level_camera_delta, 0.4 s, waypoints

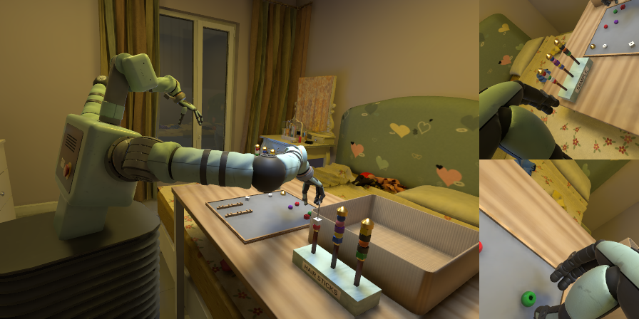R 286 364 891, -1 100 0, 94 1 33, 31, tips 13 18 105, 18 61 105, 4 61 105. L -238 132 1265, 0 100 0, -100 0 -4, 81, tips 13 10 103, 18 -89 104, 3 -90 105. Base. Camera 1209, 1 23 97, 100 -5 0

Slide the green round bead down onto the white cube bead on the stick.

R502513507500500499499t500500500i500500500m500500500 L500500500 B500500500
